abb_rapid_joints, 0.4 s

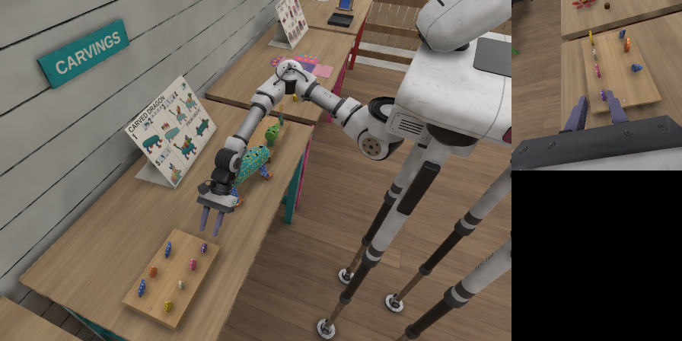R joints 16 103 -108 110 -73 26 -14, 594 426 133, -10 68 -73, 99 14 0, 34. Torso joints 672. Base. Camera 217 803 933, 34 -60 -72, -86 -51 2
MoveAbsJ [15.6,103.3,-108.3,110.4,-72.7,25.8,-14.5], vmax, fine, tool0;
g_MoveTo 34.4;
Set_torso [671.8];
Set_base [0.0,0.0,0.0];

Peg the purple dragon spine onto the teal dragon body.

MoveAbsJ [15.0,103.0,-109.0,110.0,-73.3,25.3,-14.2], vmax, fine, tool0;
